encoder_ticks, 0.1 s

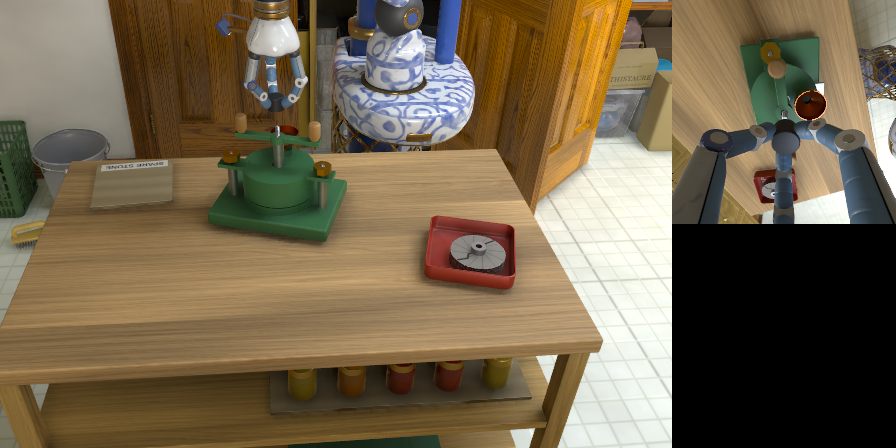R joints 63 34 46 76 -24 80 -144, 478 -288 237, -1 0 -100, -59 81 1, 22, tips 0 -18 145, 17 10 145, -17 9 145. Torso joints 524. Base. Camera 1572 -287 761, -80 8 -59, 9 100 2
2770,2430,2573,2914,1775,2964,406,22,0,-18,145,17,10,145,-17,9,145,524,0,0,2048

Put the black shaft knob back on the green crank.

2771,2433,2571,2932,1773,2944,410,7,0,0,136,-6,-3,132,5,-3,132,524,0,0,2048
